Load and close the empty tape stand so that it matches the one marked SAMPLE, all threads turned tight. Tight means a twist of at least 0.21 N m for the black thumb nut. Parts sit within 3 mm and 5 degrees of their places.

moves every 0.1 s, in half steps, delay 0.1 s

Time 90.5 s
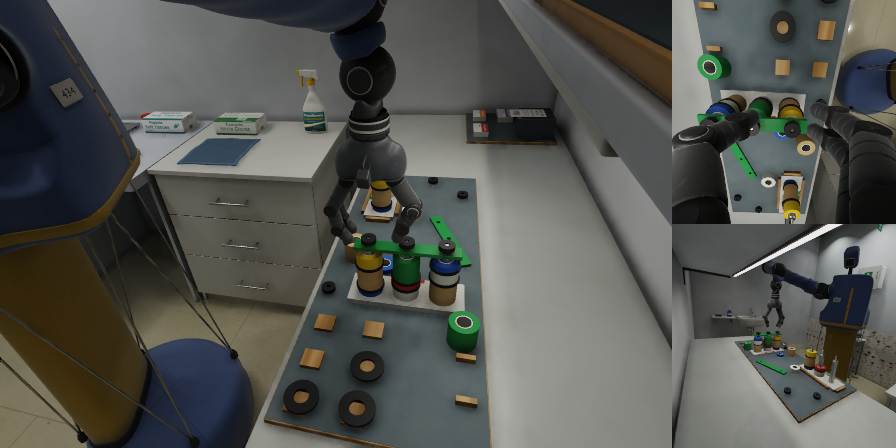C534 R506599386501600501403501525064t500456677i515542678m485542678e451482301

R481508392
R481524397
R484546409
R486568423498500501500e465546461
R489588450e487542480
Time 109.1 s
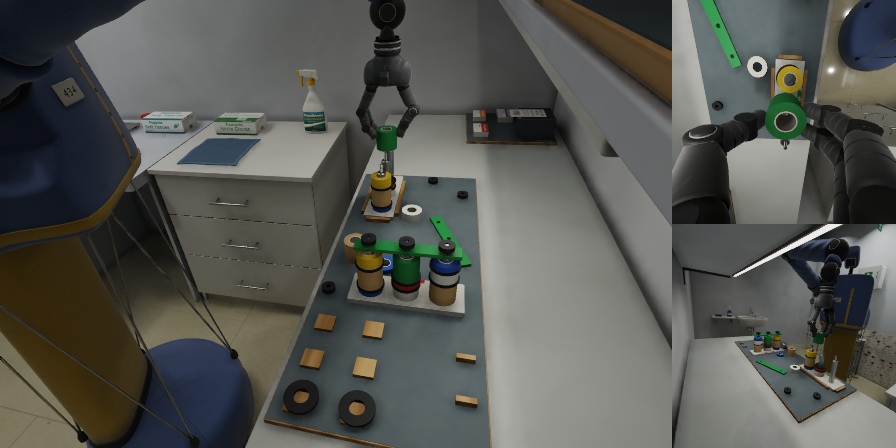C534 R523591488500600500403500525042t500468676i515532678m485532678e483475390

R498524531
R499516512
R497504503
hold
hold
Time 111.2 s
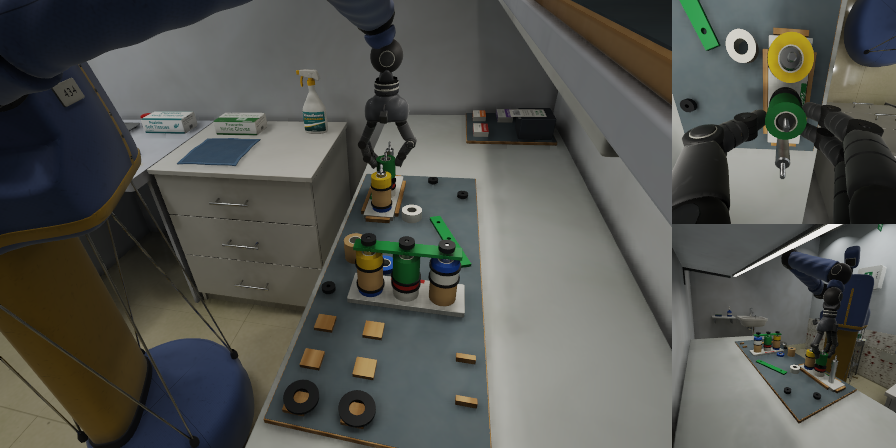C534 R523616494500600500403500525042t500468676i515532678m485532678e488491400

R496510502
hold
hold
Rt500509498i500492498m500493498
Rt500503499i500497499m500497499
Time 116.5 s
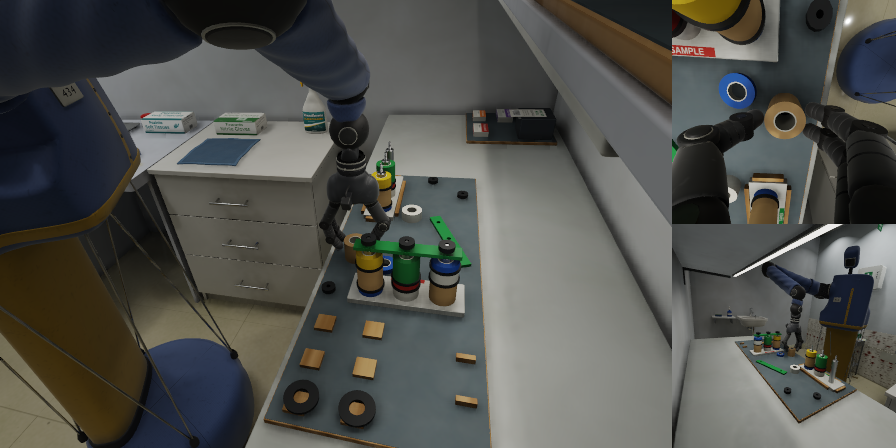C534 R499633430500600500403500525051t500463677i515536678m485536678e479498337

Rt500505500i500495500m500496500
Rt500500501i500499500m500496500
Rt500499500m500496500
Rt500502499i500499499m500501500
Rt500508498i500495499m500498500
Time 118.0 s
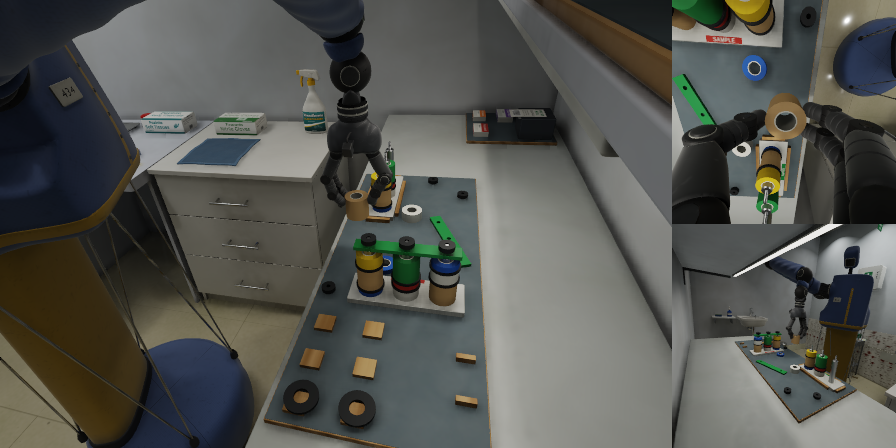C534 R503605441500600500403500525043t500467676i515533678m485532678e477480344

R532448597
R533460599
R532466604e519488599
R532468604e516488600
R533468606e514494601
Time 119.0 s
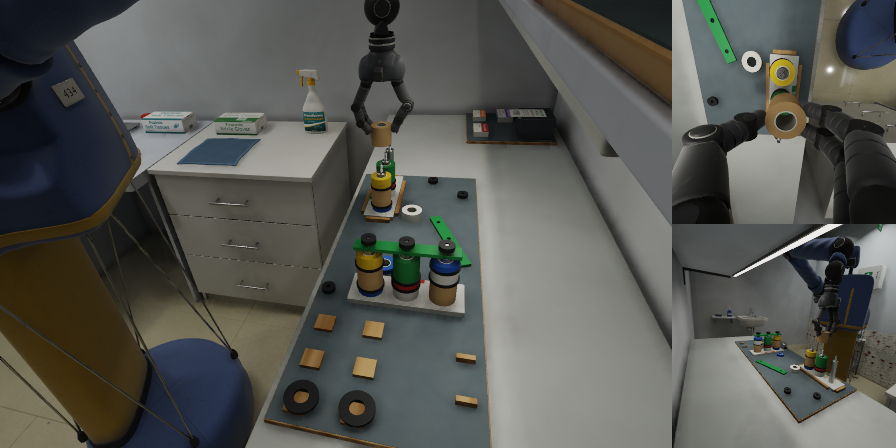C534 R522588495499600500403499525043t500467676i515533678m485532678e482472399

R529502590e489500603
R522520571
R514534542
R507534521
R499520507
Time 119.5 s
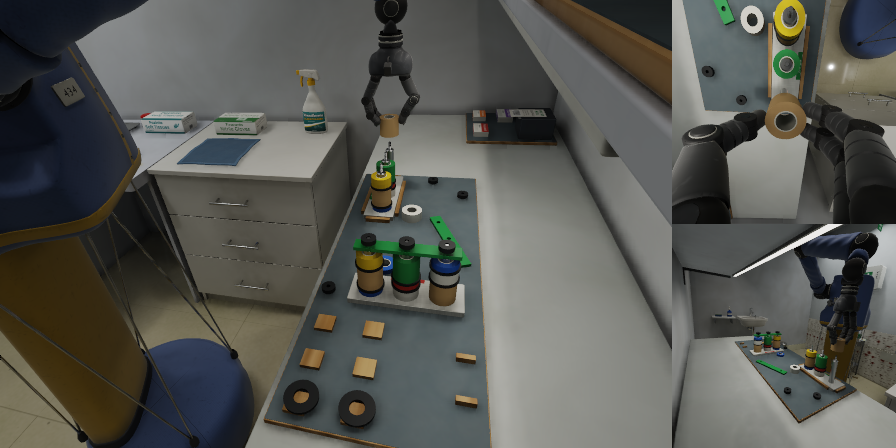C534 R528592511499600499403499525043t500467676i515533678m485532678e481474417

hold
R496498502
hold
hold
hold
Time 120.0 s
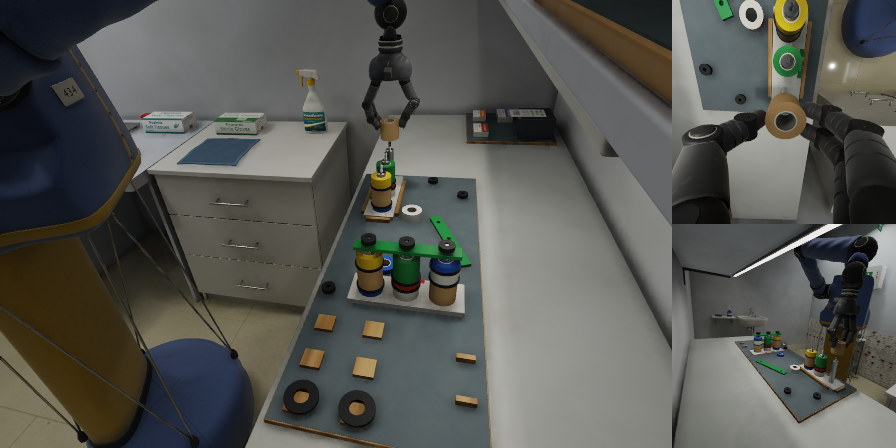C534 R528594512500600500403500525043t500467676i515533678m485532678e481476418

R498520501
R496542502
R496548502
R498544501
R498554501
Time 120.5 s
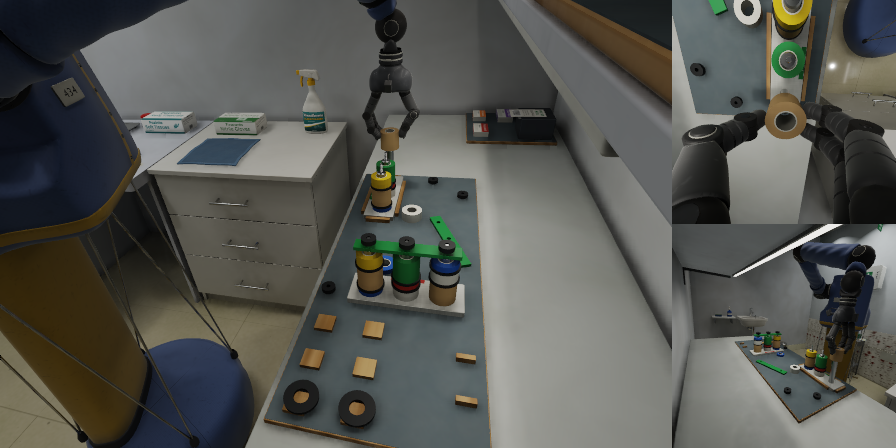C534 R528604512500600500403500525043t500467676i515533678m485532678e483482418

R496568502e511548510
R496576502e510550513
R498572501e509550511
R498562501e508546509
R497550499
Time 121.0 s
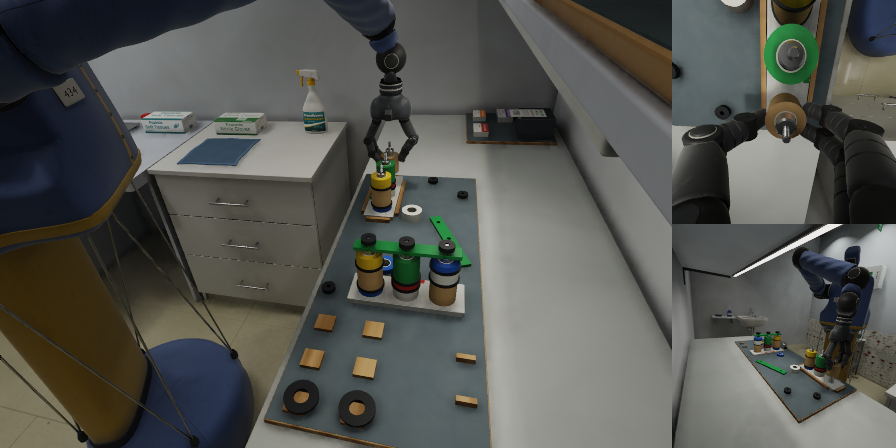C534 R528623512500600500403500525043t500467676i515533678m485532678e486494421

R496536500
R496524502
R498512501
hold
hold
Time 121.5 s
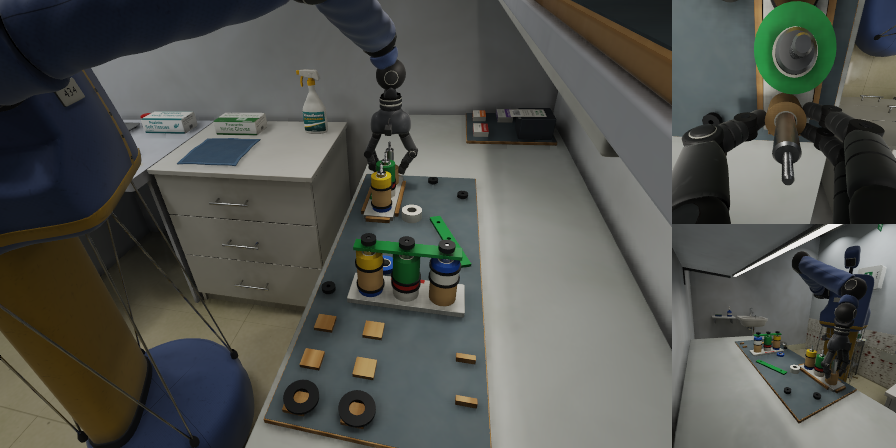C534 R528630512500600500403500525043t500467676i515533678m485532678e487498421

hold
Rt500508498i500492498m500493498
Rt500503499i500497499m500498499
Rt500499500i500501500m500501500
Rt500498500i500502500m500502500
Rt500497500i500503500m500503500
Rt500496500i500504500m500504500
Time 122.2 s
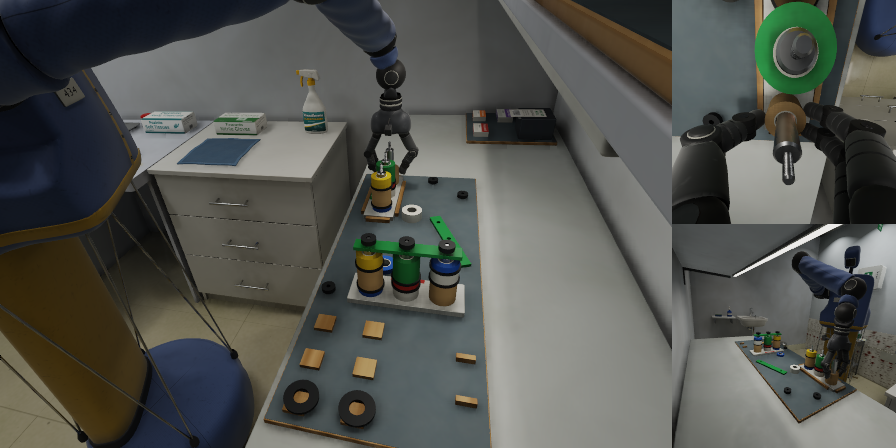C534 R528630512500600500403500525047t500465677i515535678m485533678e487498421

Rt500492500i500508500m500509500
Rt500493500i500506500
hold
hold
hold
hold
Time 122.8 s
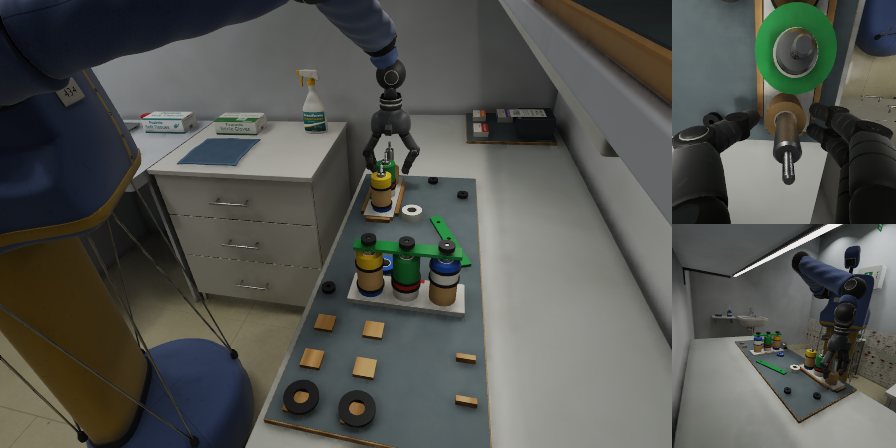C534 R528629512500600500403500525063t500457676i515542678m485542678e487498421

R496492502
R496472502
R497448499
R495422489
R493406475
R491406449e492434447
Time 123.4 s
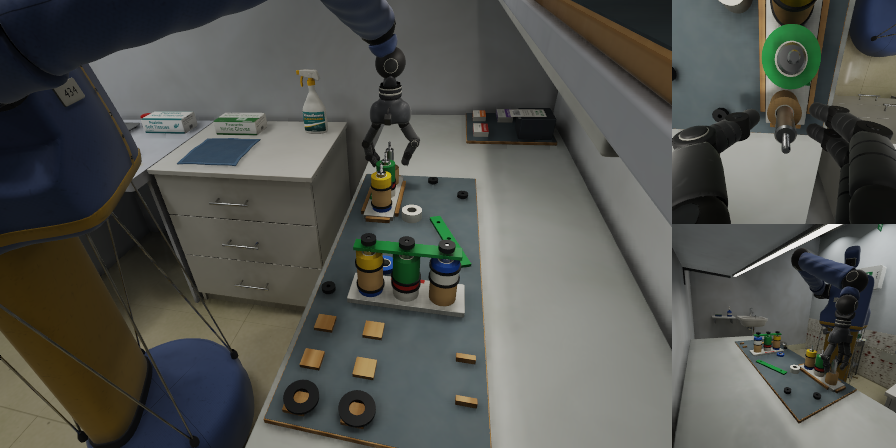C534 R528617510500600500403500526063t500457676i515542678m485542678e486488416

R485422426
R481446408
R481466397
R480482391
R478490390e493484398
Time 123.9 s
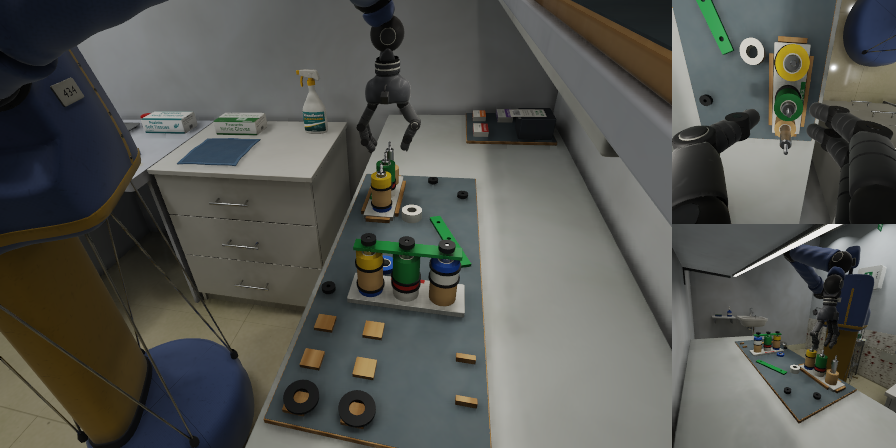C534 R523602487501600501403500525063t500457676i515542678m485542678e484476389

R478494390e490486402
R476494390e487492401
R478494390e484496398
R478496390e479498402
R478494390e474498402
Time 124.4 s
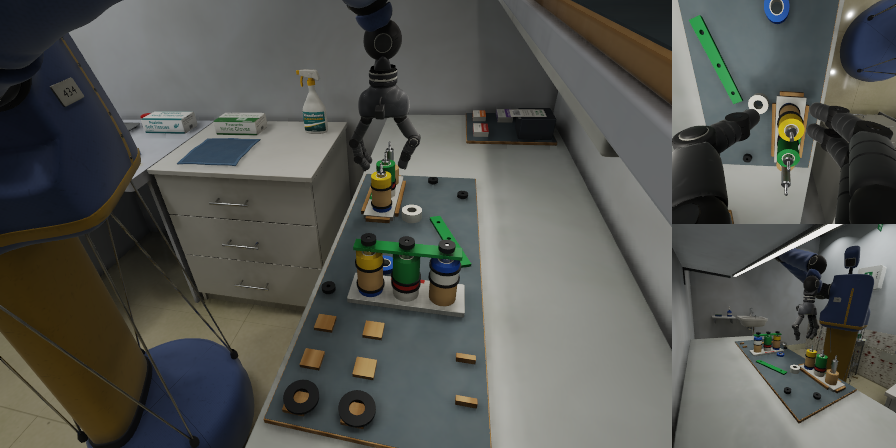C534 R518601457501600501403500525063t500457676i515542678m485542678e479473361

R479494391e471500399
R479494391e469500404
R478494390e463500405
R479494391e459502407
R478494390
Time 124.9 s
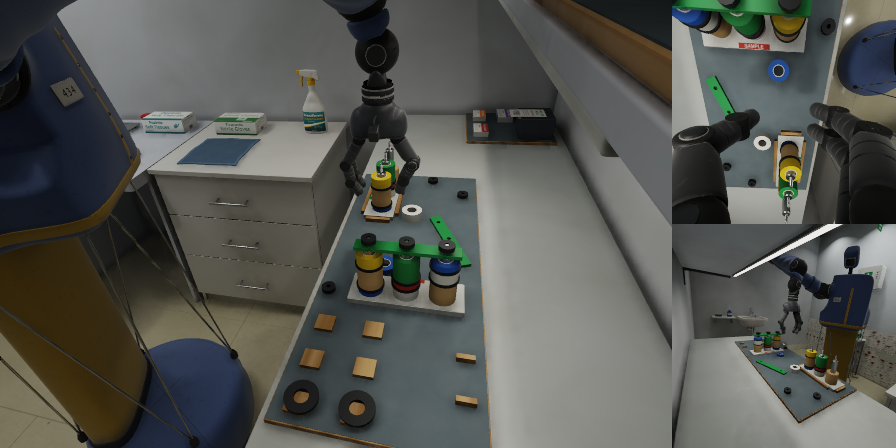C534 R513600430500600501403500525063t500457676i515542678m485542678e471472339

R479492391
R477494392e449510409
R478494390e444510413
R479494391e441512415
R478494390
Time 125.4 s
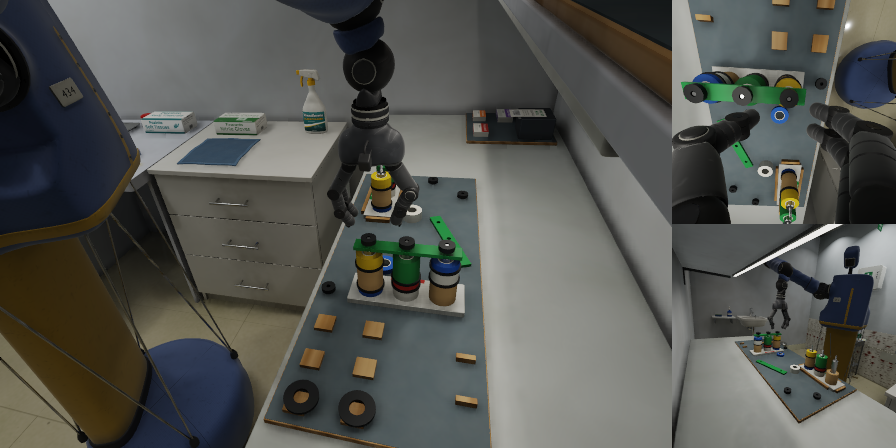C534 R507599397500600501403500525063t500457676i515542678m485542678e453474308

R479494391
R478494390e432524420
R476494390e430524426
R477494392e428530427
R477498392e431538432
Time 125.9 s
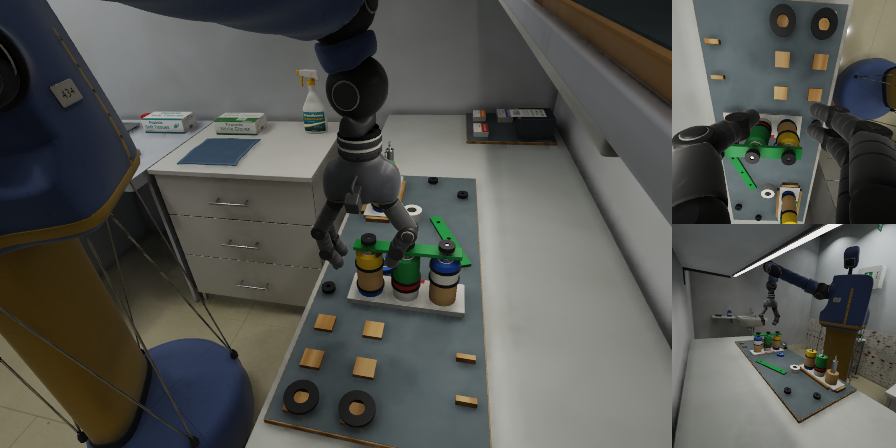C534 R501598367500600501403500525063t500457676i515542678m485542678e433481285

R479508391e433544438
R480524395e435550441
R481546408e446554452
R483570422e462554464
R489588450e488546483
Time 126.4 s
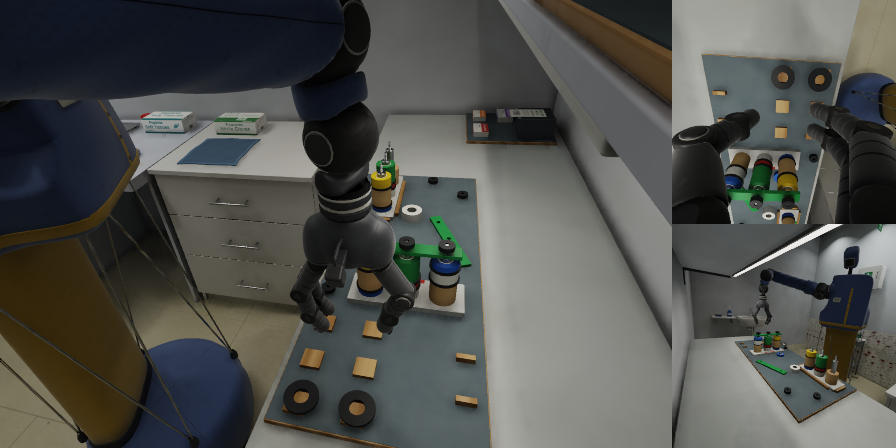C534 R496606340500600501403500525063t500457676i515542678m485542678e417494271

R493598475e507536497
R496592491
R497578499
R496560502e514532503
R496542502e509534500
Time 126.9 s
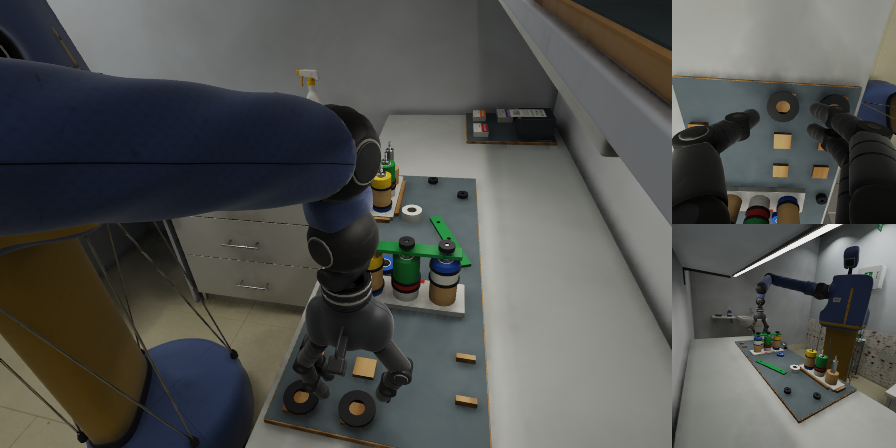C534 R495630334500600500403500525063t500457676i515542678m485542678e420502271

R496522502e501524497
Re499514498
hold
hold
R502502505
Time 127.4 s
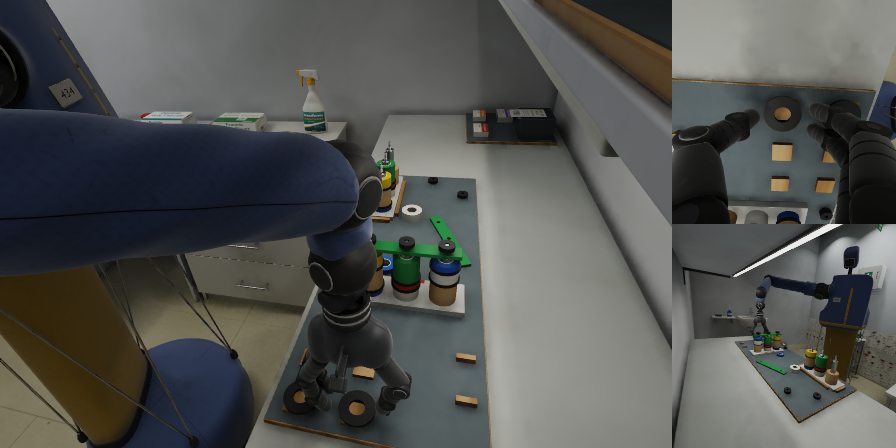C534 R495635334500600500403500525063t500457676i515542678m485542678e420504271

R506506508e511516504
R505512507e511520504
R502516504e508520503
R499518503e504522500
R497516503e501524497
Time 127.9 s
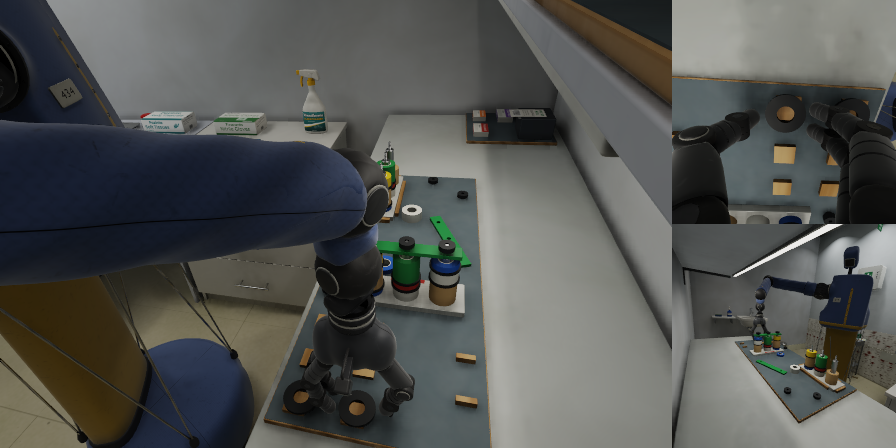C534 R497638335500600500403500525063t500457676i515542678m485542678e422507271

R498510501
hold
R498498501
hold
Rt500504500i500496500m500496500
Rt500505500i500495500m500495500
hold
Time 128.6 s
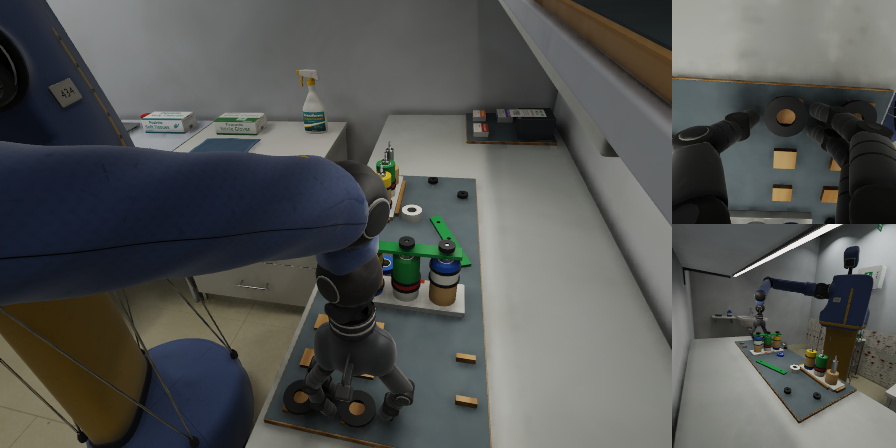C534 R497641335500600500403500525063t500457676i515542678m485542678e422510271

Rt500505500i500495500m500495500
Rt500505500i500495500m500495500
Rt500505500i500495500m500495500
Rt500501500i500495500m500495500
Rt500502500i500499500m500499500
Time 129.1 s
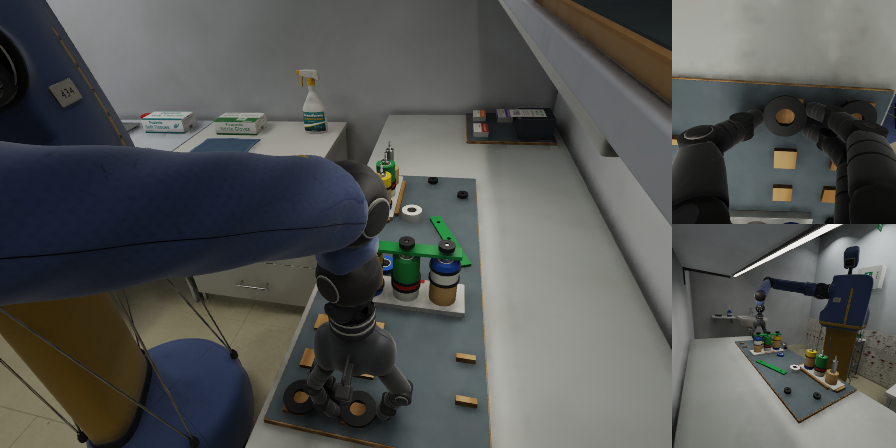C534 R497640335501600500403501526052t500462677i515537678m485535678e422510271

Rt500506498i500496499m500497499
Rt500510498i500494499m500495499
R499494503t500511497i500492498m500493498
R499476503t500510498e494506496
R497452503i500491498m500492498
R496426502
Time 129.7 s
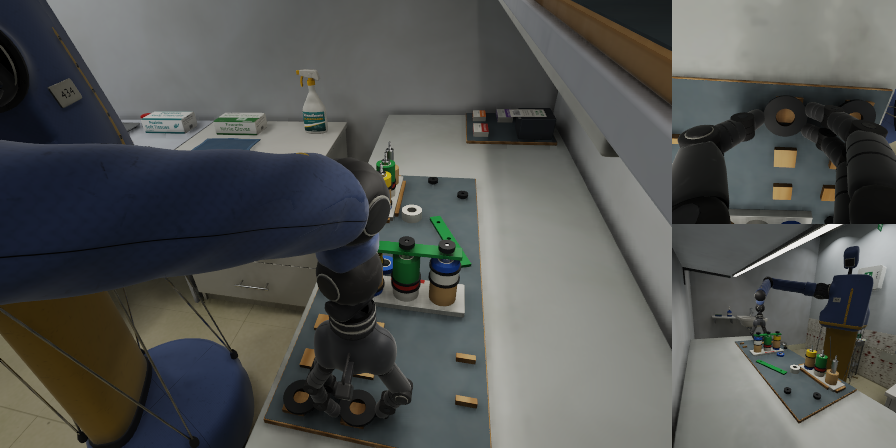C534 R497639335500600500403500526049t500464676i515536678m485534678e422510271

R498404505t500510498m500493499
R500392515
R503392527e506466508
R508404553e527456521
R513422575e549454537
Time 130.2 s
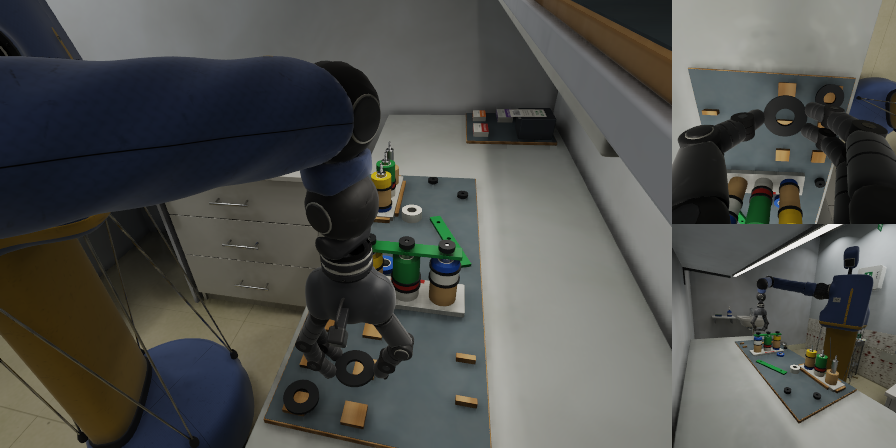C534 R497612339501600500403501525049t500464676i515536678m485534678e419502270

R515444594e566460550
R515464605e570462555
R516482611e576468563
R518490610e575472566
R518494610e574480570
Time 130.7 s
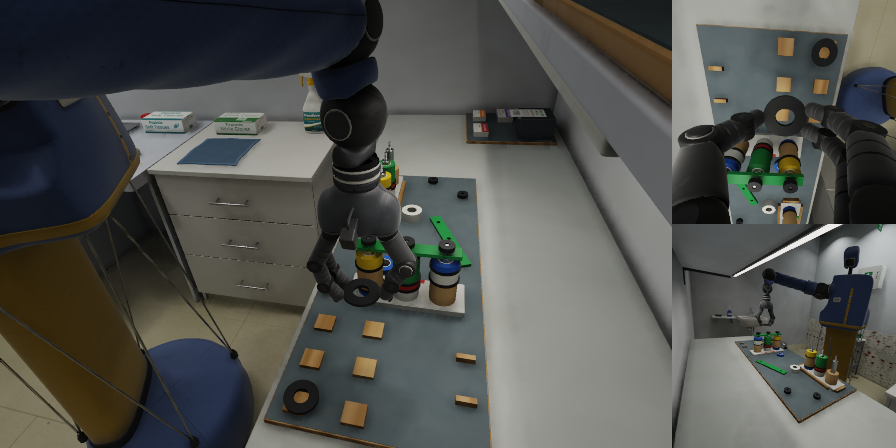C534 R502602365500600499403501525049t500464676i515536678m485534678e439492286

R516496611e571482572
R516498611e566484571
R516498611e566488576
R516496611e563488579
R516496611
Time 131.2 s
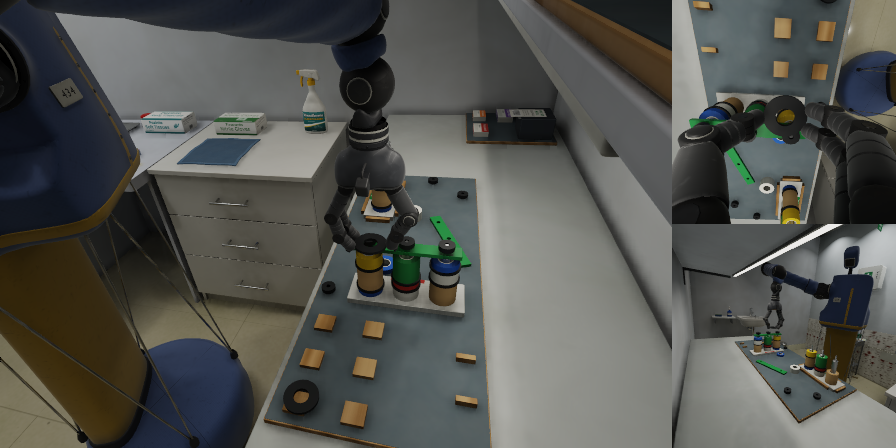C534 R507602394500600499403500525049t500464676i515536678m485534678e458486308

R516496611
R516498611
R516498611e551494591
R516498611
R516496611
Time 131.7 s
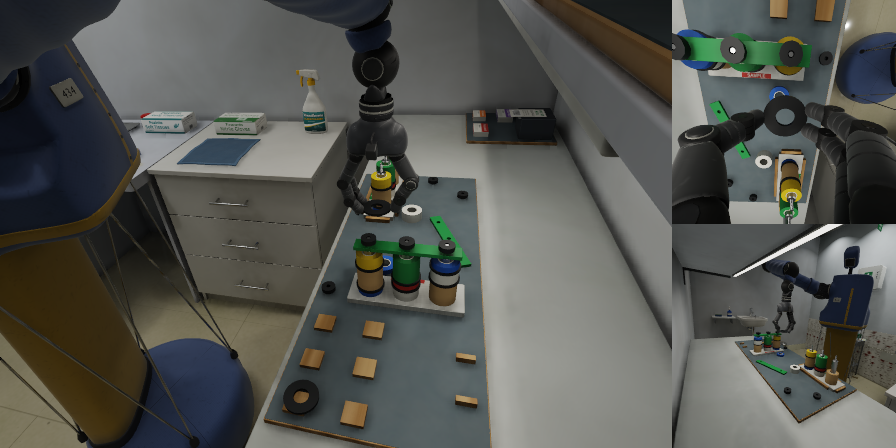C534 R512602424500600500403500525049t500464676i515536678m485534678e473483333

R516498611
R516496611e536496602
R516496611e529484605
R516496611e526492604
R515498609e524506599
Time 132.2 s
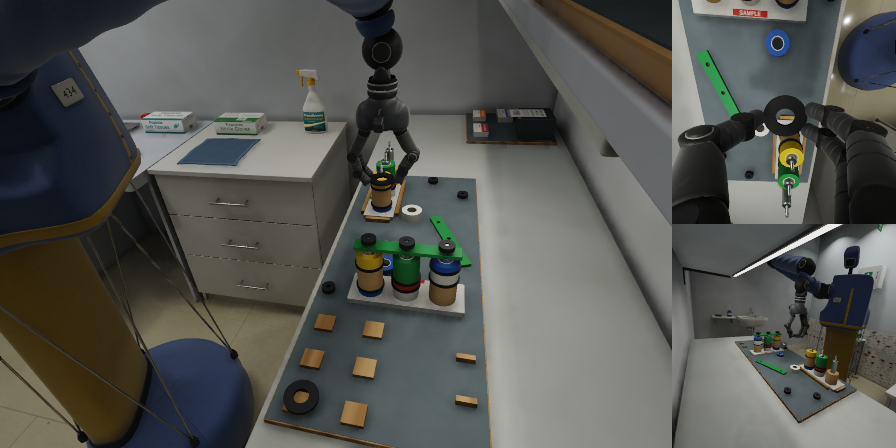C534 R517602454500600500403500525049t500464676i515536678m485534678e482481361

R517498608e520508600
R516498611
R516496611
R516496611
R515498609
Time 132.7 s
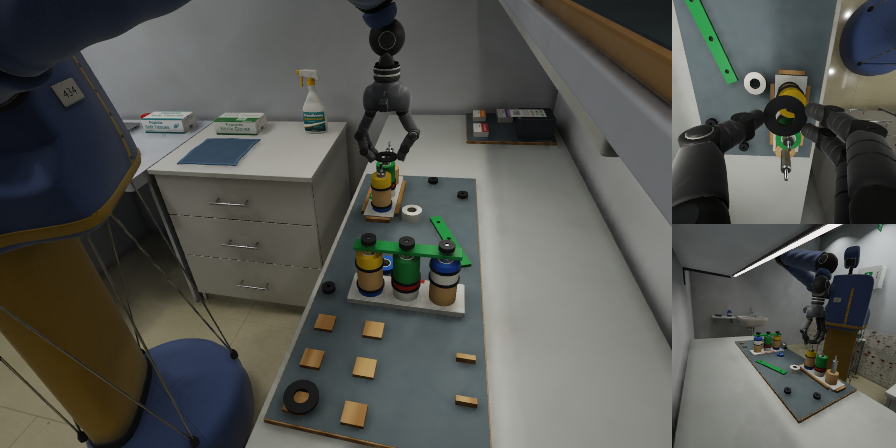C534 R522602480499600500403499525049t500464676i515536678m485534678e486483384

R514500605e500514605
R513500595
R511500580
R507506560
R504508544
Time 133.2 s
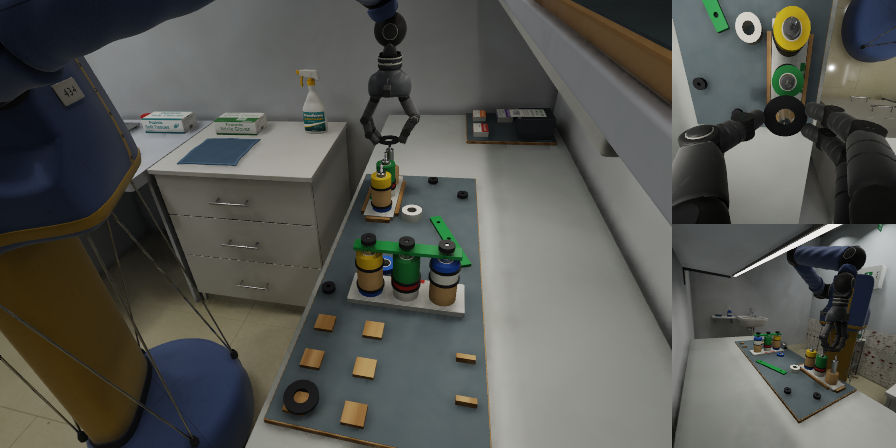C534 R527603508499600500403499525049t500464676i515536678m485534678e486487414

R501504522
R499500507
hold
hold
R497518503
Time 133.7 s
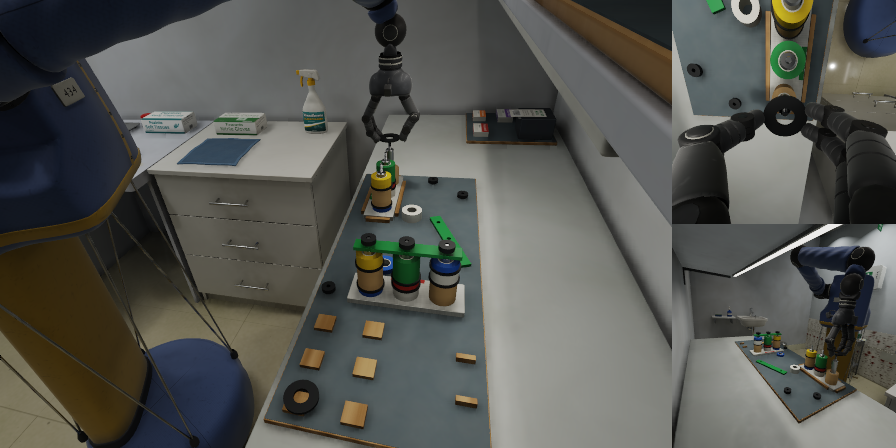C534 R528604512500600500403500525049t500464676i515536678m485534678e485488416

R498538505
R499544503
R498538501
R496542502
R496546502e503528512
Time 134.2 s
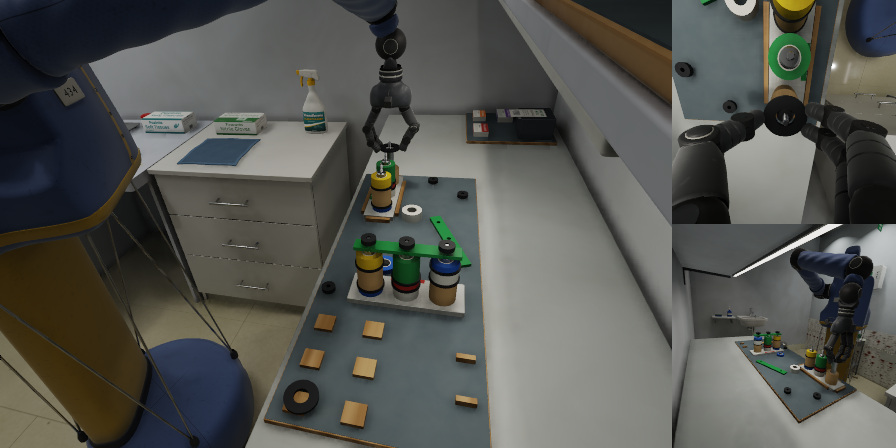C534 R528613512500600500403500525049t500464676i515536678m485534678e487494417

R498548501e503530512
R498542501
R496532502
R496520502501500497500
R496510502
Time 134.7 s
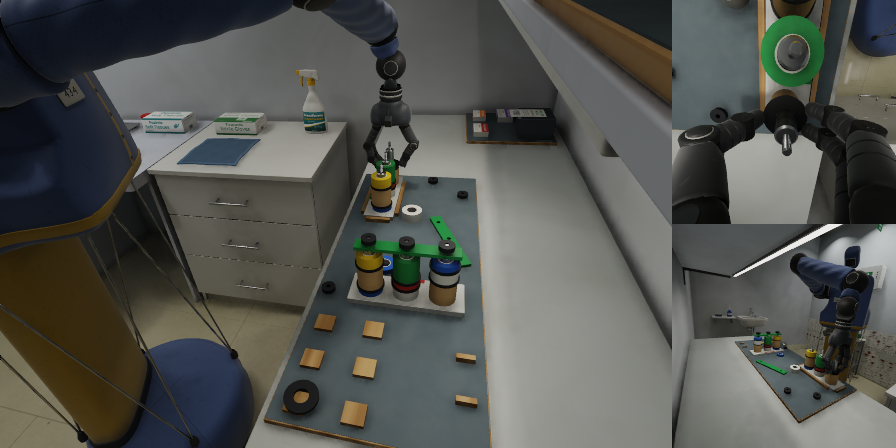C534 R528625512500600500403500525049t500464676i515536678m485534678e488501418

hold
hold
Rt500507499i500494499m500494499
Rt500502500i500498500m500498500
Rt500499500i500501500m500501500
Rt500498500i500502500m500502500
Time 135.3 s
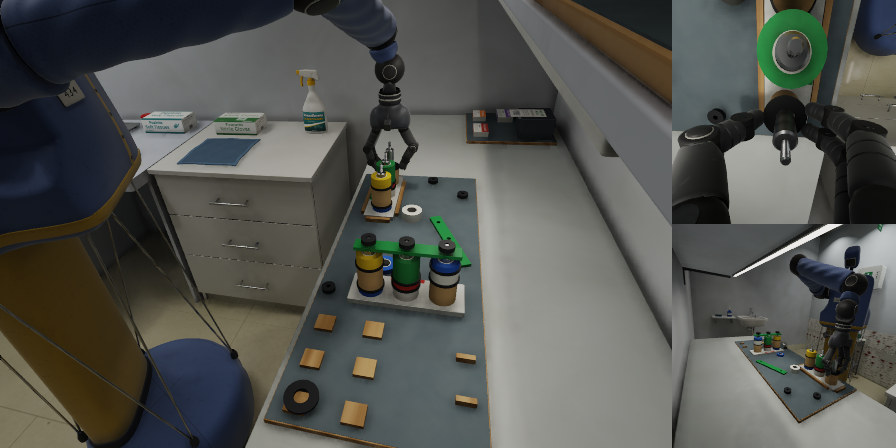C534 R528626512501600500403501525050t500463677i515536678m485535678e488501418

Rt500497500i500503500m500503500
hold
Rm500503500
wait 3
R498492501
R498474501
R498452501
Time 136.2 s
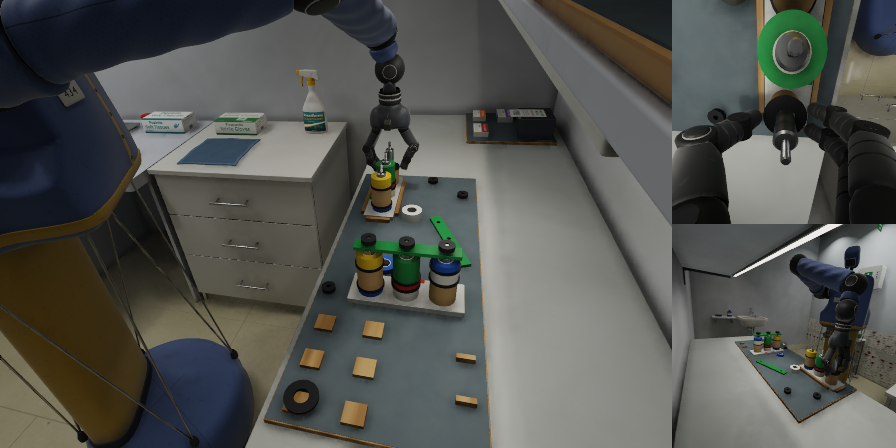C534 R528626512501600500403501525057t500460677i515539678m485539678e488501418

R497428499
R499410494498494501500
R503410481498468501500
R507422466500438500500e487430480
R509446446501418502500e487434466
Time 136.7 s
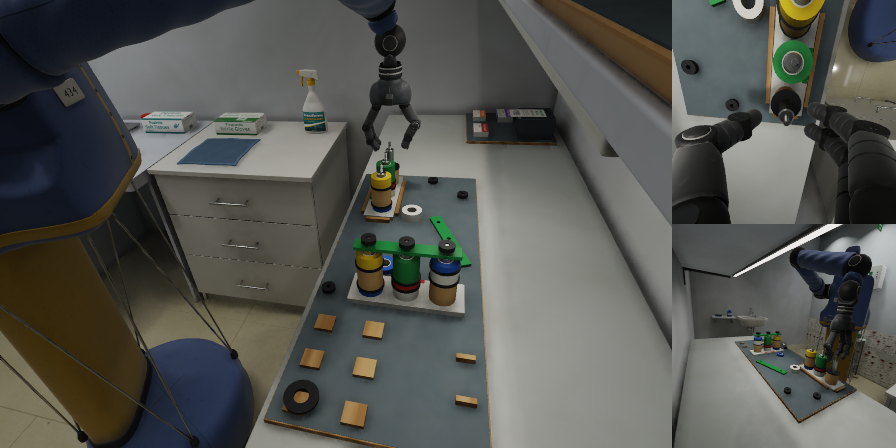C534 R529605509501600500400501509057t500460677i515539678m485539678e485485413

R513468431499408503500
R515492424498404501500
R515506424500404500500
R515518424500406500500
R513526425500410500500
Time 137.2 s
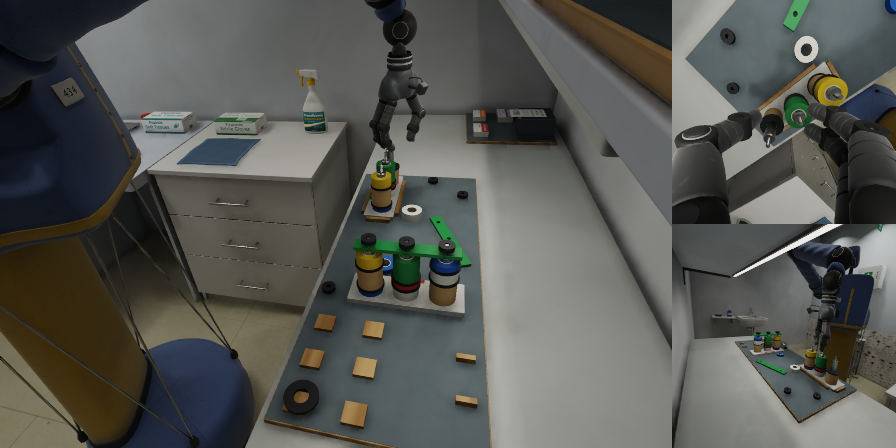C534 R532601492501600500422501437057t500460677i515539678m485539678e483474402

R514540426500432500500e510518452
R512554427500460500500e518546442
R510570434498482501500e525574443
R509576446e523576457
R504576465
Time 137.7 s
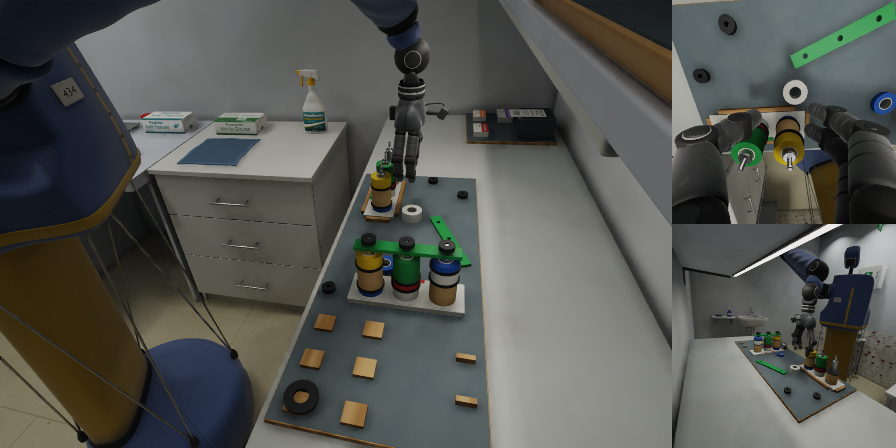C534 R536616471500600500465500406057t500460677i515539678m485539678e486483385

R500566480
R499552492
R499538498
R498520501
hold
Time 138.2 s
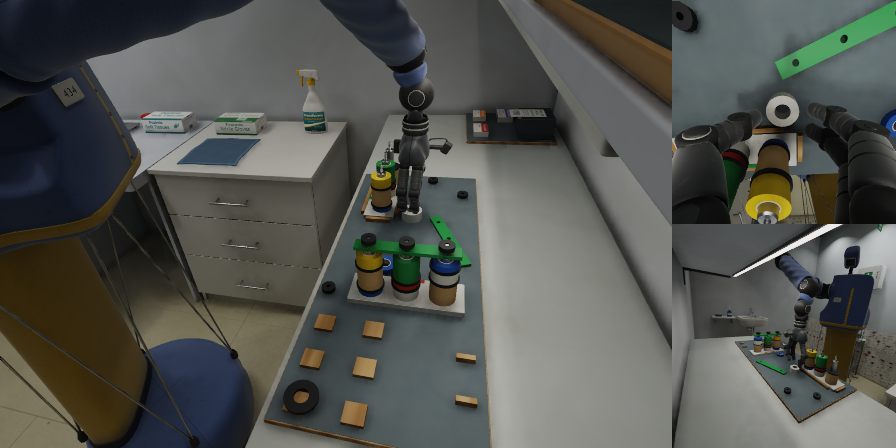C534 R537632467500600500465500406057t500460677i515539678m485539678e488492385

hold
hold
hold
hold
R496502506
R495508509
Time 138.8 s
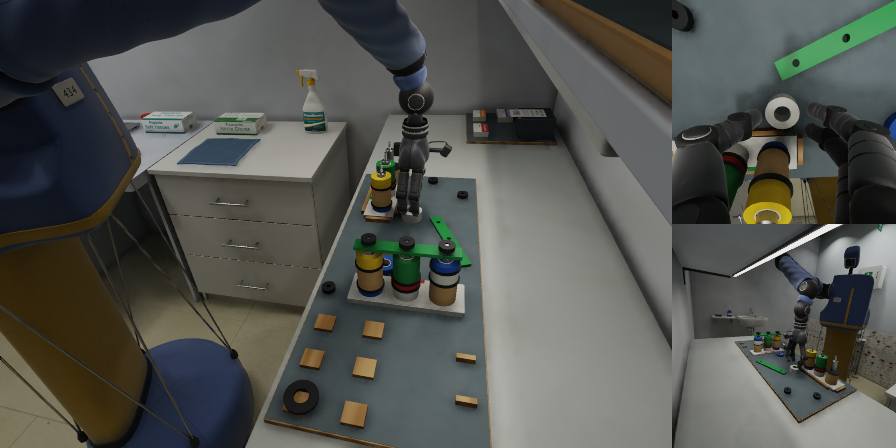C534 R537632467500600500464500407057t500460677i515539678m485539678e489492385

R495520509
R495528504
R496530502
R496522502e506534499
R496510502
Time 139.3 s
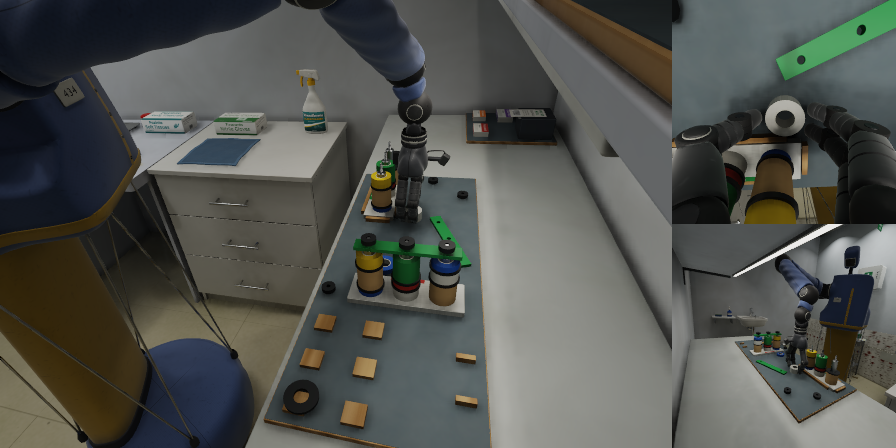C534 R537639468500600500464500407057t500460677i515539678m485539678e490498386

R498502501
R498498501
hold
Rt500504500i500496500m500496500
Rt500505500i500495500m500495500
Rt500505500i500495500m500495500
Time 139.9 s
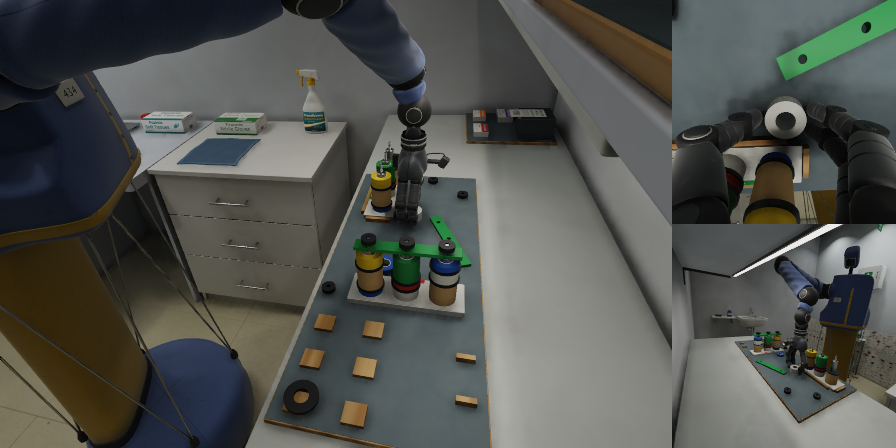C534 R537640468500600500464500407054t500461677i515538678m485538678e490499386

Rt500505500i500495500m500495500
Rt500505500i500495500m500495500
Rt500501500i500499500m500495500
Rt500501500m500499500
Rt500506498i500496499m500497499
Rt500511497i500492498m500494498
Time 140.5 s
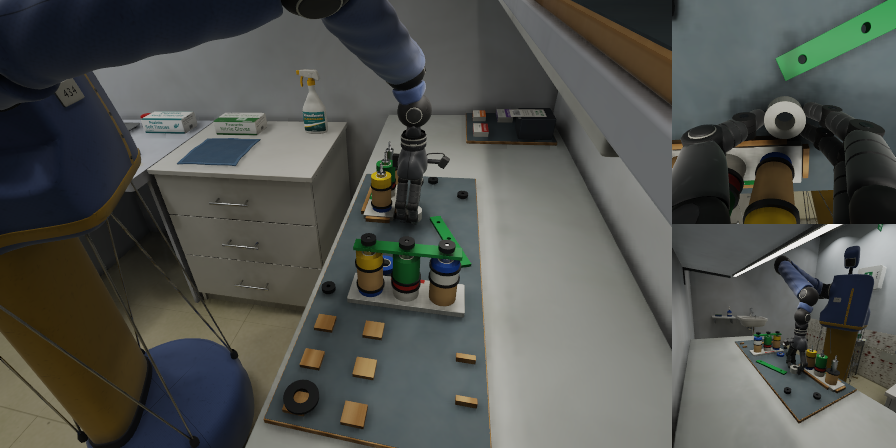C534 R537640468500600500464500407045t500465677i515534678m485532678e490499386

Rt500514497i500490498m500492498
R498494501t500512497m500492498
R498476501t500512497i500489498m500491498
R498452501
R497426503
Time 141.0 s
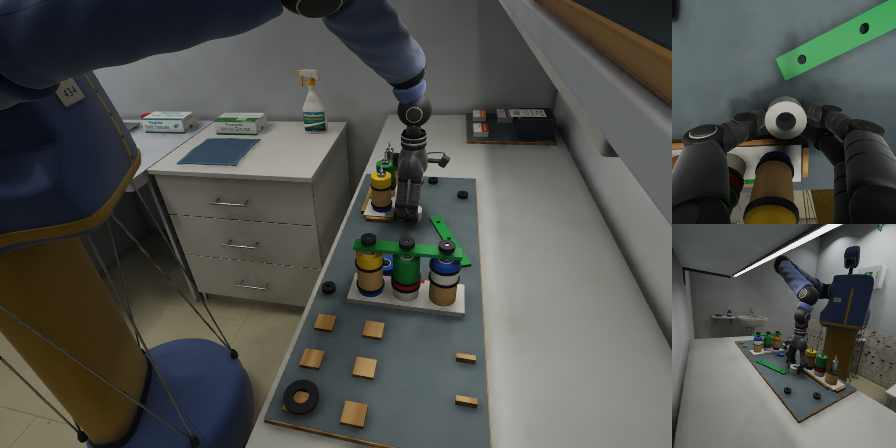C534 R537637468500600500464500407043t500467676i515533678m485531678e489496385

R497406508500504500500
R495396518500524500500
R492396532500548500500
R487408554501568502500e495476528
R484418573499582503500e499490546
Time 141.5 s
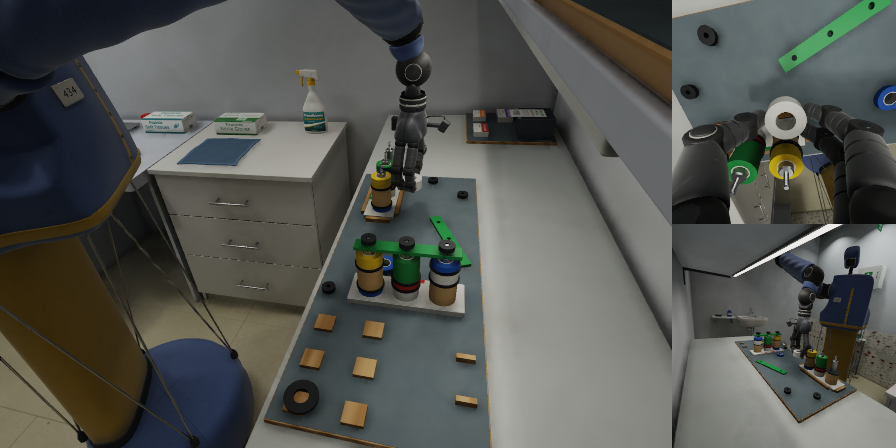C534 R536612472501600501443501418043t500467676i515533678m485531678e486484384

R479436588498590501500e503506562
R477452597498592501500e504514573
R475466603500588500500
R475476603499586498500
R478486590499576498500e493502588
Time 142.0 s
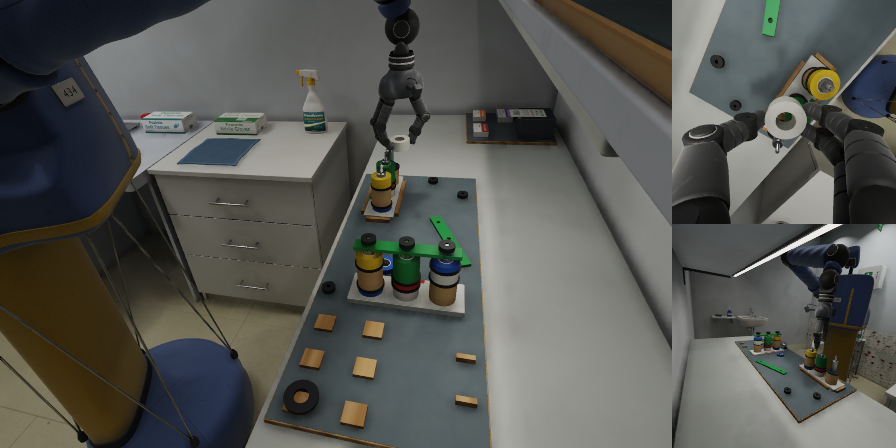C534 R531598497500600501401500486043t500467676i515533678m485531678e487487403

R481498576500562500500e483476586
R487510554500538500500e486486563
R492520532500516500500
R497516512
R499504503502502499500
